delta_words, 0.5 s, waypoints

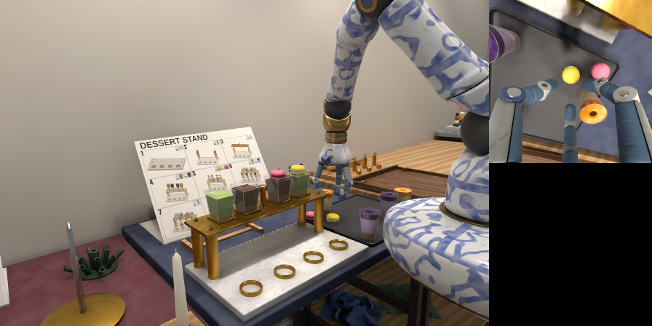R 248 307 922, -2 100 -2, -49 1 87, 41, tips 0 -28 146, 25 14 147, -25 14 147. Base. Camera 399, -1 22 98, 100 4 0

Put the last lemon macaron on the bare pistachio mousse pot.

R left 2 down 65 away 1 tipaway 0 open 3t500498500i501501500m499501500 B500500500
